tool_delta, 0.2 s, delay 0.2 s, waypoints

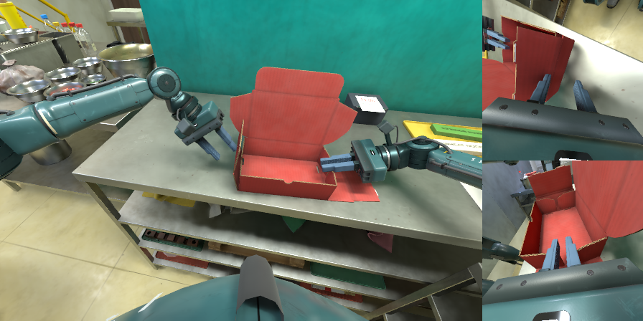R 226 378 380, -95 29 11, 11 -1 99, 13. L -45 346 401, 57 82 -5, -82 57 0, 45. Base. Head 4 44. Camera 436, 0 69 72, 100 0 0

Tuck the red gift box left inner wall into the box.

R495500502500498501501 L501472534500500511505 B500500500
